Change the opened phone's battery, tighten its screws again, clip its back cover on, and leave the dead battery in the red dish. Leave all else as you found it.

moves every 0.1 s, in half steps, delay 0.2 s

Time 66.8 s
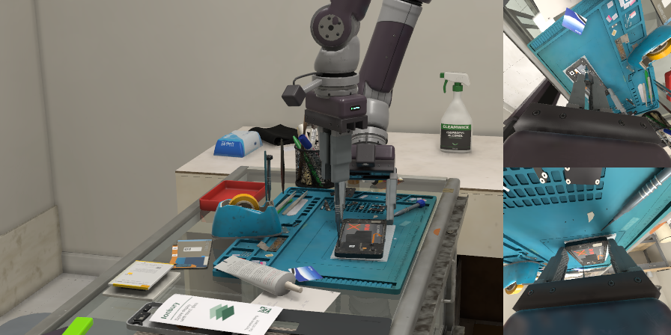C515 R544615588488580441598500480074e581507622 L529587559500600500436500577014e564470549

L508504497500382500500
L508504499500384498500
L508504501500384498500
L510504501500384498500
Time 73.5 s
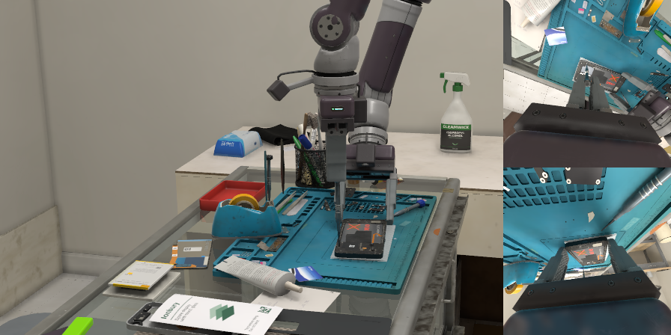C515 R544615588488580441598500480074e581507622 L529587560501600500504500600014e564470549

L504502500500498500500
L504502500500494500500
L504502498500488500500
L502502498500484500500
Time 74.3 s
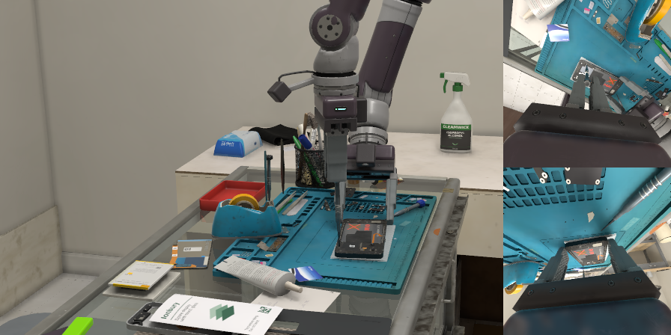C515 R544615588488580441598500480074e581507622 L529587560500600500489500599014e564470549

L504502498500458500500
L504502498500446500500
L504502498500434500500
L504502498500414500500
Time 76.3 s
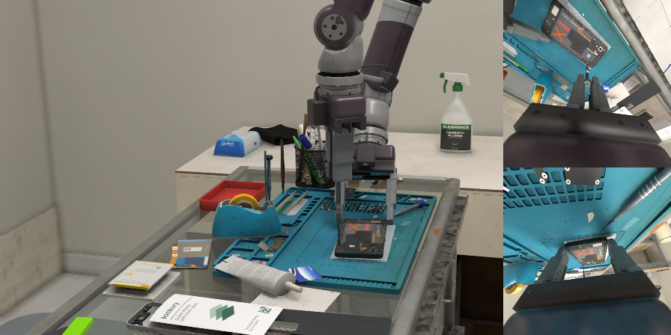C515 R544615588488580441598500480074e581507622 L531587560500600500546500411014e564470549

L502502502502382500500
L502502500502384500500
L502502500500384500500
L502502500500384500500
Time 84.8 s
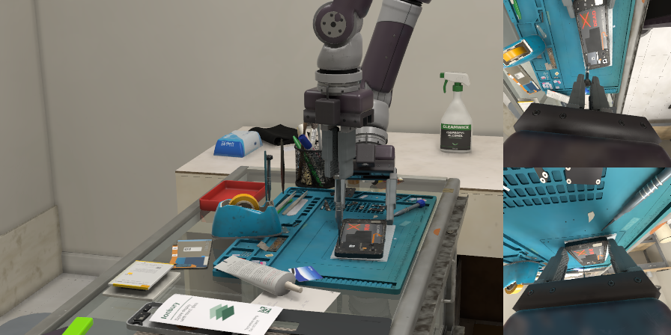C515 R544615588488580441598500480074e581507622 L531586560500600500570500429014e565469549

L502498498500614500500
L502500498500616500500
L502500500500616500500
L502498498500614500500
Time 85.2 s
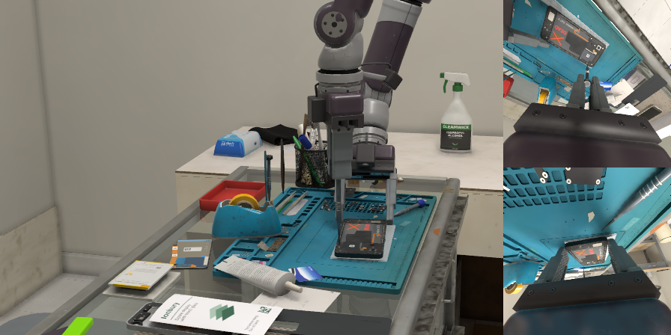C515 R544615588488580441598500480074e581507622 L531586560500600500495500400014e565469549

L502498498500616502500
L502498498500616502500
L502498500498616502500
L502498500498614500500
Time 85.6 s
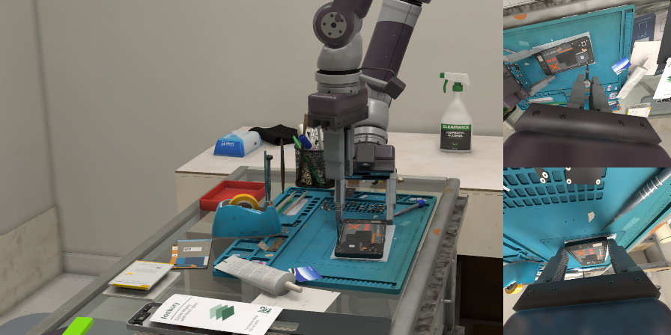C515 R544615588488580441598500480074e581507622 L531587559500600501422501437014e565469549

L502498500500614500500
L502498500500614500500
L500498500500614502500
L500498500500616502500
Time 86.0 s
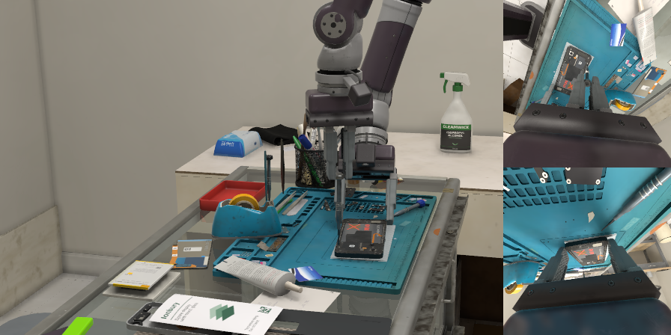C515 R544615588488580441598500480074e581507622 L531587559500600500401500515014e565469549

L502498500500616500500
L502498500500616500500
L502498502500616500500
L502498502500606500500
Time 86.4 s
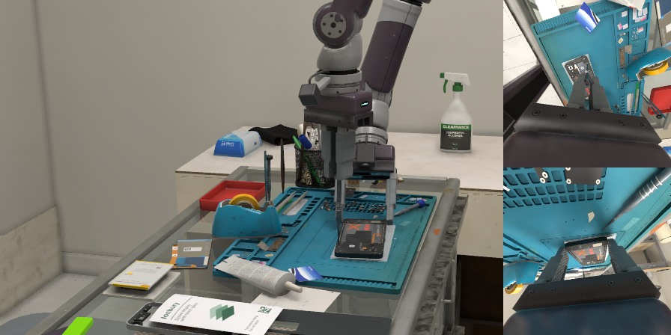C515 R544615588488580441598500480074e581507622 L531587559500600500445500583014e565470549

L502498502500568500500
L502500500
L502500500500504500500
hold
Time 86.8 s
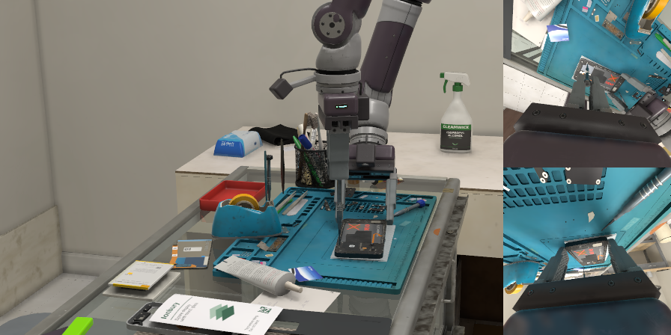C515 R544615588488580441598500480074e581507622 L530587560501600500503500600014e565470549

hold
L502500498
L502500498500502502500
L502502498
L502502500
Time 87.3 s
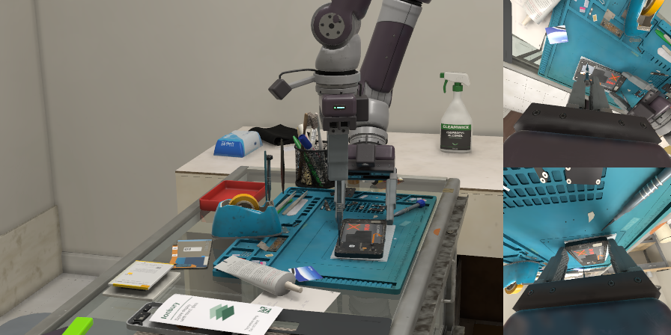C515 R544615588488580441598500480074e581507622 L530587559501600500503500600014e564470549

hold
hold
hold
hold
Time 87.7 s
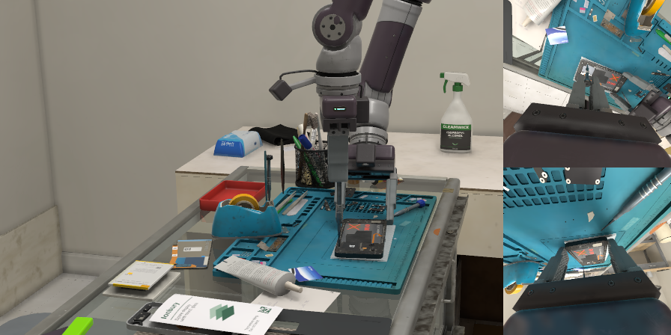C515 R544615588488580441598500480074e581507622 L530587559500600500504500600014e564470549

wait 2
L502502500500492500500
L502502500500454500500
L504502498502412500500
L504502500502388500500
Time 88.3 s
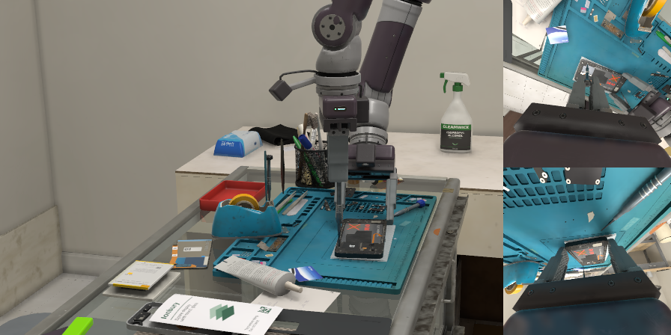C515 R544615588488580441598500480074e581507622 L530587559500600500491500600014e564470549

L504502500500382500500
L504502500500384500500
L504502500500384500500
L504502500500384500500
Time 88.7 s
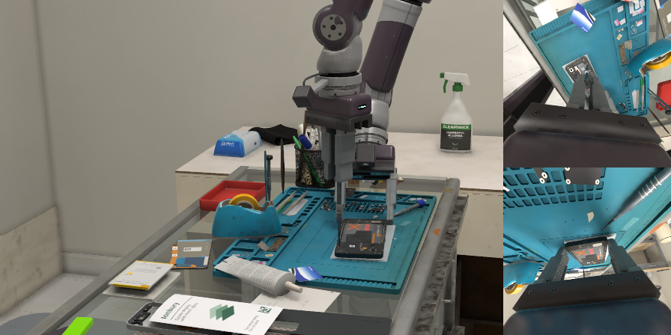C515 R544615588488580441598500480074e581507622 L530587559500600500421500562014e564470549

L504502502500382500500
L504502502502382500500
L504502502502384500500
L504502502500384500500
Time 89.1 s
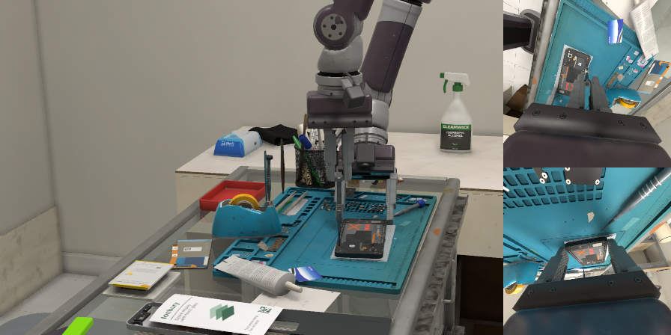C515 R544615588488580441598500480074e581507623 L531587560500600500401500483014e565470549

L504502502500384500500
L502500502502384500500
L502502500502384500500
L502502500502384498500
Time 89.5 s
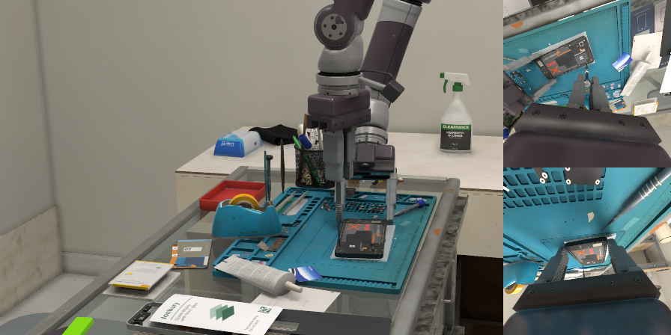C515 R544615588488580441598500480074e581507622 L531587560500600500446500416014e565470549

L502502502500384498500
L502500502500384500500
L502500502502384500500
L502502500502384500500
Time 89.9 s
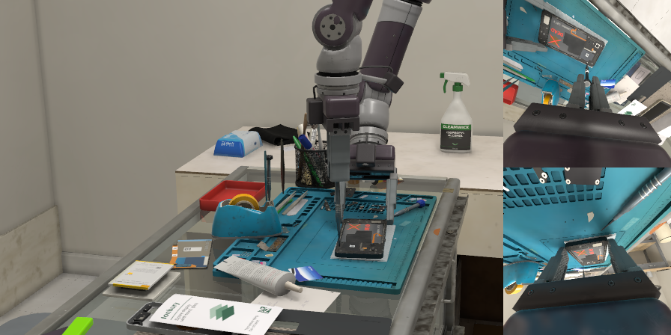C515 R544615588488580441598500480074e581507623 L531587560500600499526499403014e564470549

L502502500502384500500
L502500500500384500500
L502500500500382500500
L502502500500384500500
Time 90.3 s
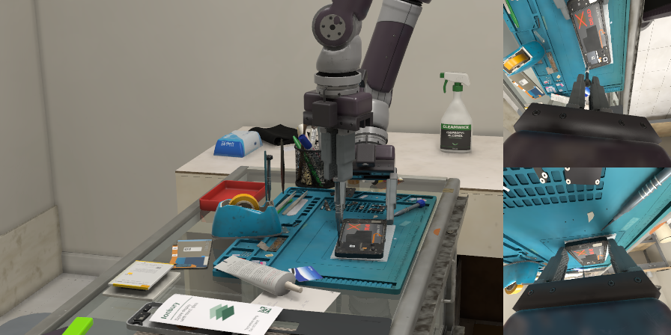C515 R544615588488580441598500480074e581507622 L530587560501600500589500455014e564470549

L502502500500384500500
L502500500500384502500
L502500500500392502500
L502496500500430500500
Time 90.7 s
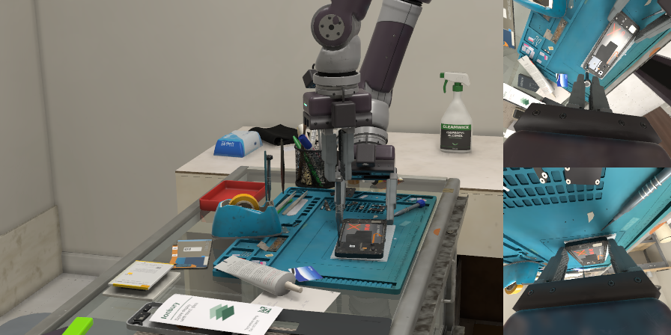C515 R544615588488580441598500480074e581507622 L530587560501600500593499536014e564470549

L500492500502480500500
L502492500502542502500
L504496500500588502500
L504498500498610500500
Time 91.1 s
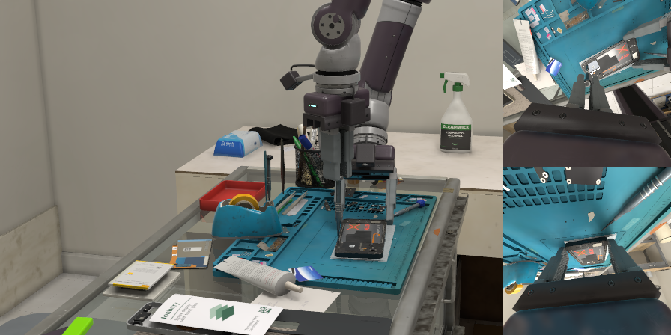C515 R544615588488580441598500480074e581507623 L530586560500600501585500552014e565470549

L502498502500614500500
R502498500 L502498502500616500500
L504498500500614500500
L504498500500616500500
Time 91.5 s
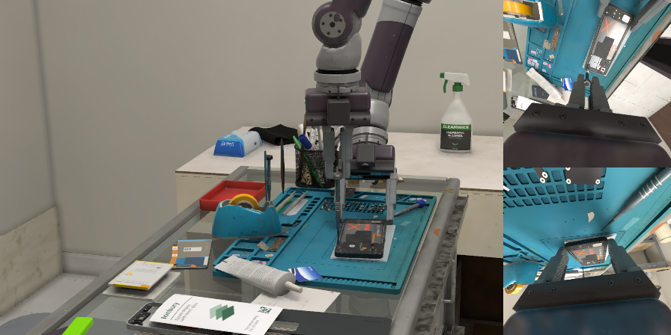C515 R544615588488580441598500480074e581507622 L530586560500600500597500474014e565470549

L504498500500616500500
L504498500500616500500
L504498500500614500500
L504498498500614500500
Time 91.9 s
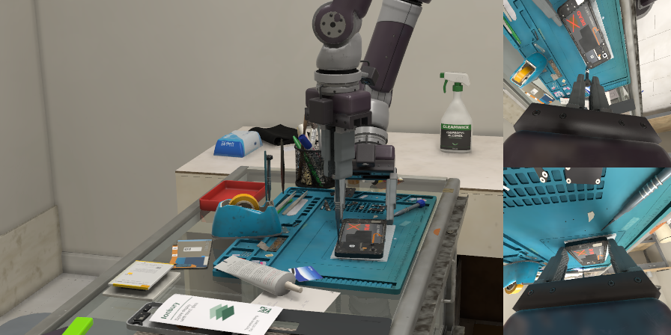C515 R544615588488580441598500480074e581507622 L531586560500600501545500411014e565470549

L504498498500616502500
L502498498498614502500
L502498500498614500500
L502498500500616500500
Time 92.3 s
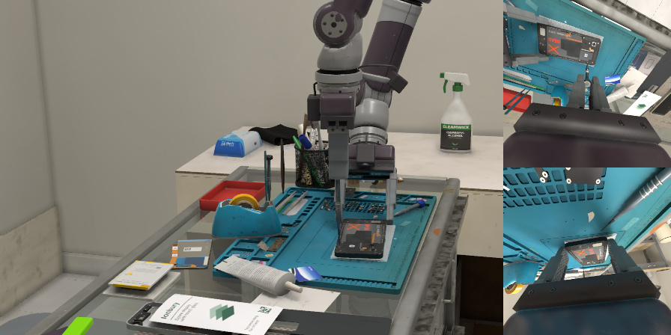C515 R544615588488580441598500480074e581507622 L531586560500600500465500406014e565469549

L502498500500616500500
L502498498500616502500
L502498498500614502500
L502498500500614500500
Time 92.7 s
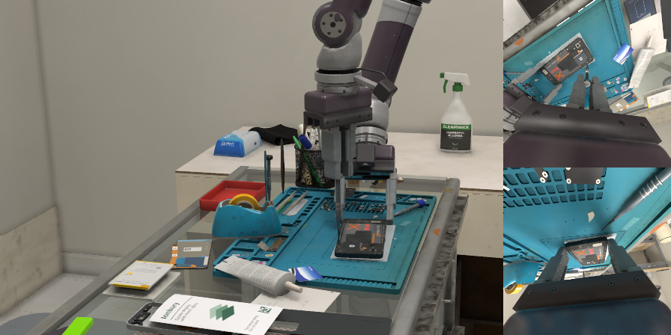C515 R544615588488580441598500480074e581507622 L531586560500600500407500464014e565469549

L502498500500616500500
L502498500500616502500
L502500500500614502500
L502498500500614500500
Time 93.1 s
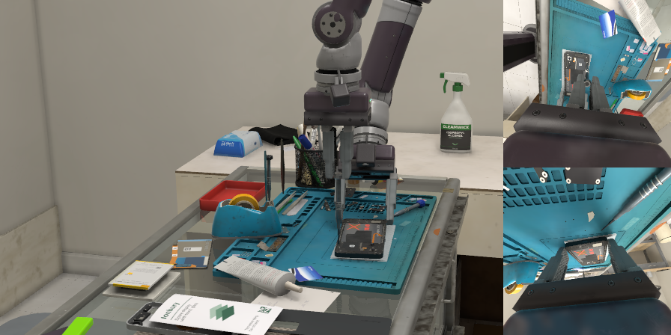C515 R544615588488580441598500480074e581507622 L531586559500600500411500545014e565469549

L502498500500614500500
L502498500500614502500
L502498500500608502500
L502498500500568500500
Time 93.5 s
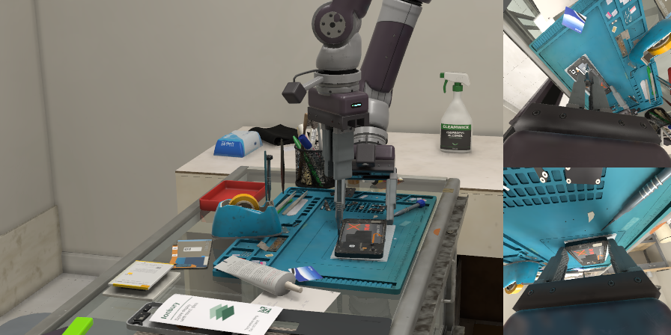C515 R544615588488580441598500480074e581507622 L530587559500600500473500596014e565470549

L502500500500526500500
L502500500
hold
L502498500500500500500
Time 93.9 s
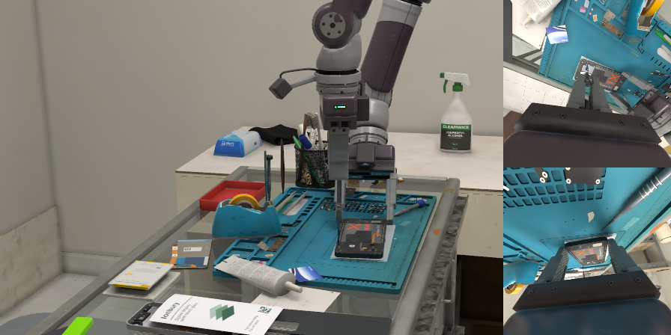C515 R544615588488580441598500480074e581507622 L530587559500600500503500600014e565470549

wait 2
L504502502
L504504502500494500500
L504502500500454500500
L504500500500412500500
L504500500500390500500
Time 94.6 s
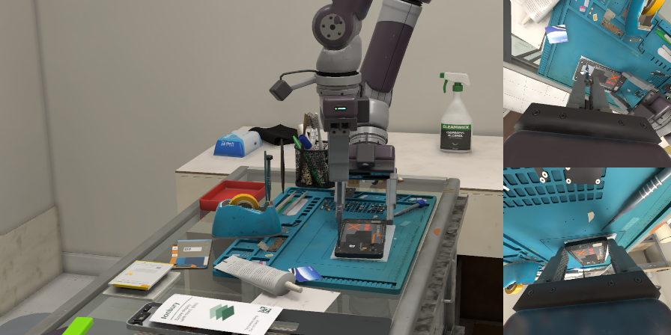C515 R544615588488580441598500480074e581507622 L530587560501600500498500600014e565470549

L502500500500386500500
L502500500500384500500
L502500502500384500500
L502500502500386500500
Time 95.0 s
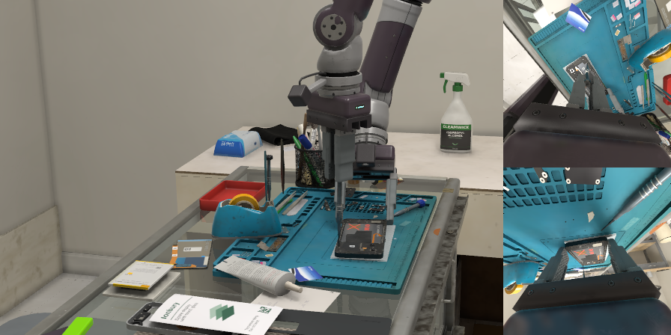C515 R544615588488580441598500480074e581507622 L531587560500600500428500569014e565470549

L502500502500386500500
L502500500500386500500
L502500500502384500500
L502500500502384500500
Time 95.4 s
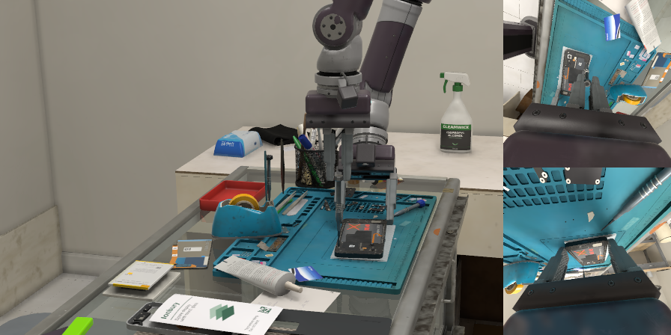C515 R544615588488580441598500480074e581507622 L531587560500600500400500493014e565470549

L502500500500384500500
L502500500500386500500
L502502502500384500500
L502500500500384500500
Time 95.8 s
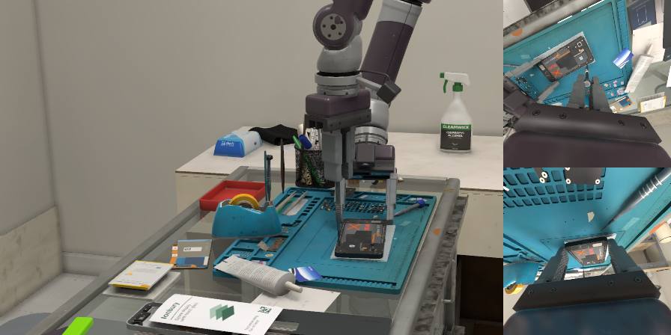C515 R544615588488580441598500480074e581507622 L531587560500600500438500421014e565470549

L502500500500384500500
L502500500502384500500
L502500500502386500500
L504500500500386500500
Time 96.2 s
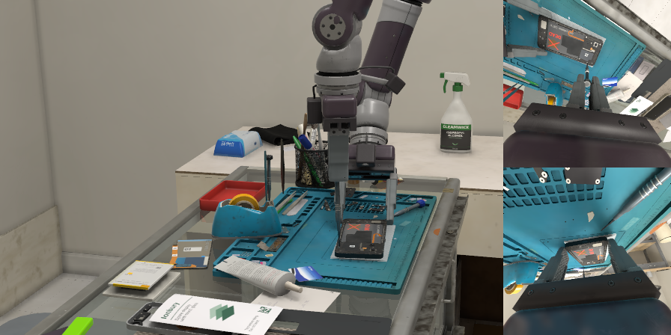C515 R544615588488580441598500480074e581507622 L530587560500600500517500401014e564470549

L504500500500386500500
L502500500500384500500
L502500500502384500500
L502500500500386500500
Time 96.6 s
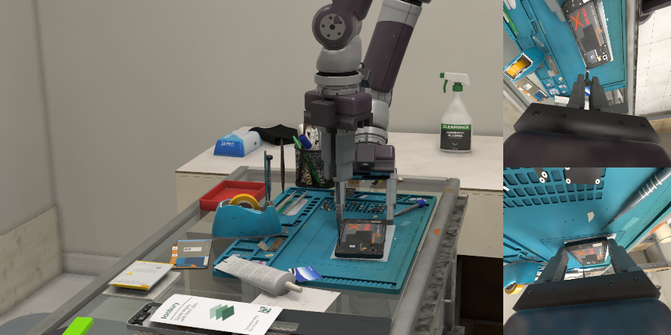C515 R544615588488580441598500480074e581507622 L531587560500600500584500446014e564470549

L502500500500386500500
L502500502500384500500
L502500502500392502500
L504496500500430502500
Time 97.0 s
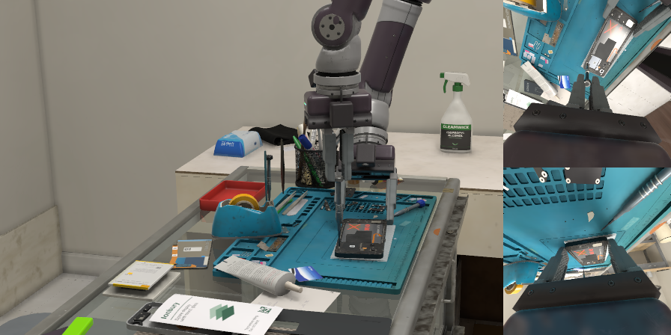C515 R544615588488580441598500480074e581507622 L530587560501600500596499526014e564470549

L504492500500482502500
L502492500500542500500
L502494500500588500500
L502496500500612500500
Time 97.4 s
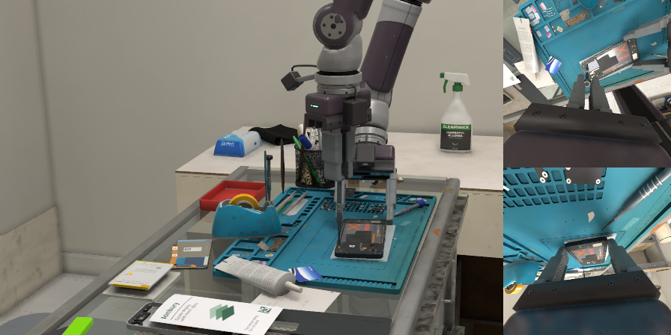C515 R544615588488580441598500480074e581507622 L531587560500600500581500559014e565469549

L502498500500614500500
L502498500500614500500
L504498500500616500500
L504498500500616500500
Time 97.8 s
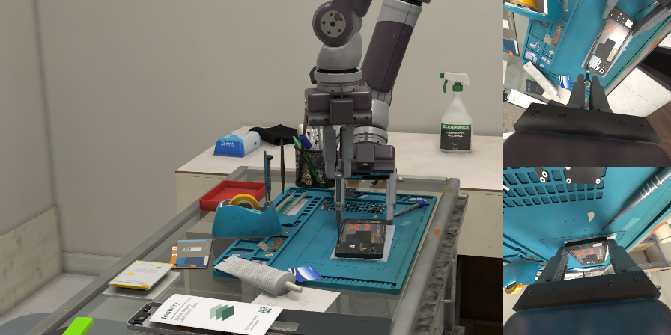C515 R544615588488580441598500480074e581507622 L530586560500600500599500484014e565469549

L504498500500614500500
L502498500500614500500
L502498500500616500500
L502498500500616500500
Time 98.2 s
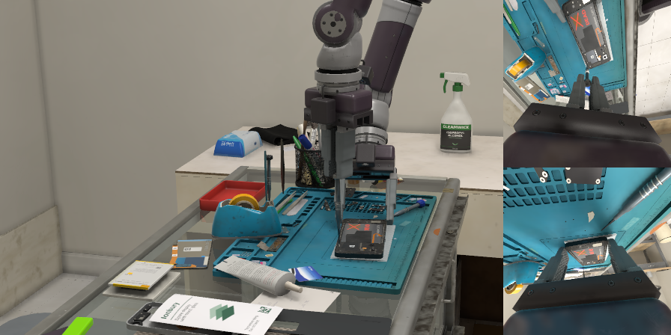C515 R544615588488580441598500480074e581507622 L531586560500600501555500416014e565469549

L502498500500616500500
L504498500500614502500
L504498500500614502500
L504498500498614502500
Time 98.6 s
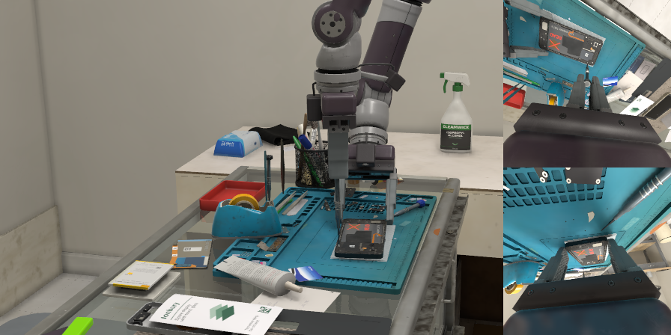C515 R544615588488580441598500480074e581507622 L530586560501600501474501403014e565469549

L502498500498614500500
L502498500500614500500
L502498500500614500500
L502498500500614502500
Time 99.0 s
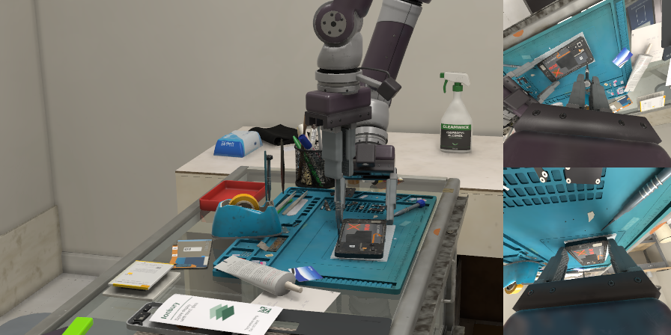C515 R544615588488580441598500480074e581507622 L531586560501600500411501454014e565469549

L502498500500616502500
L504498500500616500500
L502498500500616500500
L502498500500616500500
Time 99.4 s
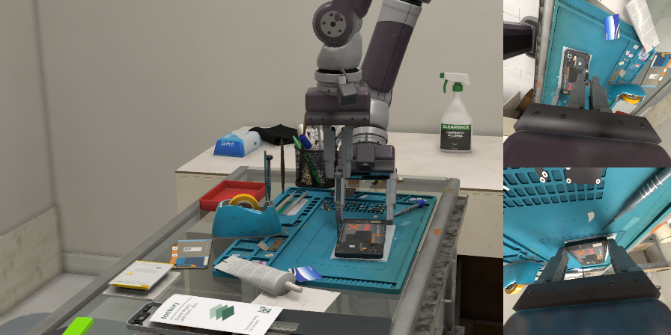C515 R544615588488580441598500480074e581507622 L531586560500600500406500534014e565469549

L502498500500614502500
L502498500500614502500
L502498500500608500500
L502498500500568500500
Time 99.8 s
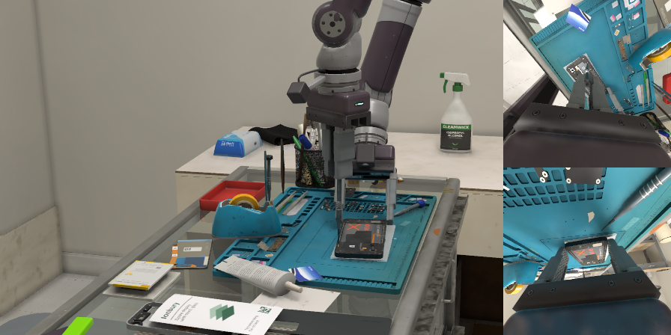C515 R544615588488580441598500480074e581507622 L531586560500600500463500593014e565469549

L502500500500526500500
L504500500
L504500500500502500500
hold
